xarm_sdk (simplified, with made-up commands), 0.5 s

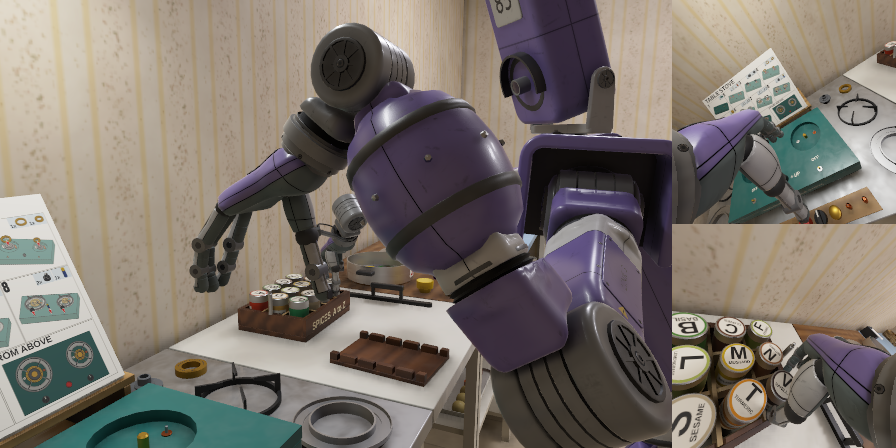R 599 -292 917, 0 0 -100, 63 -78 0, 37, tips 16 11 124, 15 82 125, 6 43 73, -10 40 65. L 370 442 1146, 0 0 -100, -100 0 0, 96, tips 15 12 123, 21 -106 124, 4 -106 125, -13 -107 122. Base. Camera 124 882 1292, 36 -92 -17, -93 -36 -1
right.set_servo_cartesian([598.6, -291.8, 916.5, -179.8, -0.1, 39.0])
right.set_gripper_position(328)
right.move_thumb(15.6, 10.6, 124.3)
right.move_index(15.1, 82.2, 125.2)
right.move_middle(6.1, 43.2, 72.9)
right.move_ring(-9.9, 40.3, 64.8)
left.set_servo_cartesian([369.6, 442.4, 1146.1, -179.8, 0.0, -90.0])
left.set_gripper_position(850)
left.move_thumb(15.0, 12.0, 123.1)
left.move_index(21.1, -105.7, 124.2)
left.move_middle(4.0, -106.2, 125.3)
left.move_ring(-12.6, -106.9, 121.5)
base.move(0.0, 0.0, 0.0)

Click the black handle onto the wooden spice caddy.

right.set_servo_cartesian([575.3, -321.1, 946.1, -179.9, 0.0, 29.5])
right.set_gripper_position(330)
right.move_thumb(14.6, 10.6, 124.3)
right.move_index(15.1, 82.8, 125.2)
right.move_middle(6.1, 43.3, 73.5)
right.move_ring(-9.9, 40.4, 65.7)
left.set_servo_cartesian([369.8, 442.7, 1145.9, -179.8, 0.0, -90.0])
